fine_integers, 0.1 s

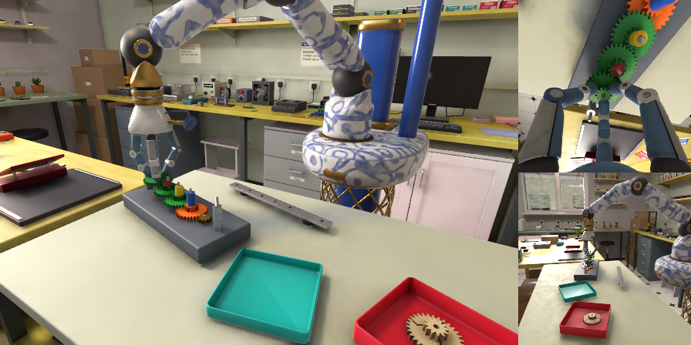R 567 -240 90, -1 0 -100, 98 -18 -1, 21, tips 0 -20 145, 15 8 145, -16 8 145. Camera 945 296 327, -77 -53 -36, -57 82 1
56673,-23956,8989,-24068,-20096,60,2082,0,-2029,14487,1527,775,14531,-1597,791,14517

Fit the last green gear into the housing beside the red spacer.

56694,-23960,8635,-24068,-20092,59,601,0,-1317,14161,324,188,13891,-330,320,13914
